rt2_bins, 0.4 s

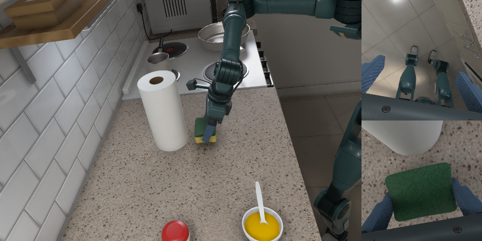R 446 -429 41, 26 -28 -92, -71 -71 1, 82. L 393 114 238, 0 0 -100, 0 -100 0, 110. Camera 864 104 621, -42 -67 -62, -76 63 -17

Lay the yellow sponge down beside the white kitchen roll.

0 132 123 114 128 128 128 67 128 128 128 128 128 128 0
